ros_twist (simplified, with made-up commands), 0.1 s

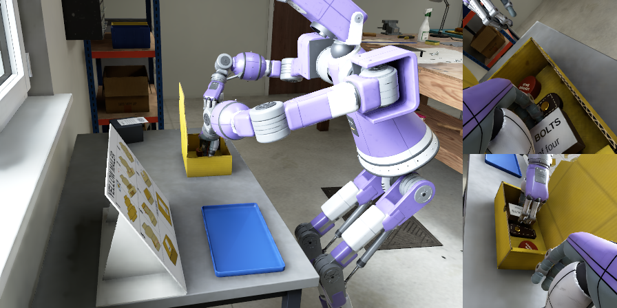R 430 -430 115, 0 0 -100, 57 82 0, 31, tips 15 24 124, 24 70 125, 6 70 125, -10 40 66. L 494 -165 33, 14 0 -99, -1 100 0, 46, tips 15 -15 125, 24 -76 126, 7 -76 125, -10 -42 56. Base. Camera 685 1249 655, -18 -91 -39, -98 18 2

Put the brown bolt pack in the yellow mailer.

right_twist: {linear: {x: 0.000, y: 0.000, z: 0.000}, angular: {x: 0.00, y: 0.00, z: 0.00}}
right_gripper: {position: 0.031}
right_thumb: {thumb_x: 0.000, thumb_y: 0.000, thumb_z: 0.000}
right_index: {index_x: 0.000, index_y: 0.000, index_z: 0.000}
right_middle: {middle_x: 0.000, middle_y: 0.000, middle_z: 0.000}
right_ring: {ring_x: 0.000, ring_y: 0.000, ring_z: 0.000}
left_twist: {linear: {x: 0.000, y: -0.001, z: -0.027}, angular: {x: 0.00, y: 0.00, z: 0.00}}
left_gripper: {position: 0.031}
left_thumb: {thumb_x: 0.000, thumb_y: 0.000, thumb_z: 0.000}
left_index: {index_x: 0.000, index_y: 0.000, index_z: 0.000}
left_middle: {middle_x: 0.000, middle_y: 0.000, middle_z: 0.000}
left_ring: {ring_x: 0.000, ring_y: 0.000, ring_z: 0.000}
cmd_vel: {linear: {x: 0.000, y: 0.000}, angular: {z: 0.00}}
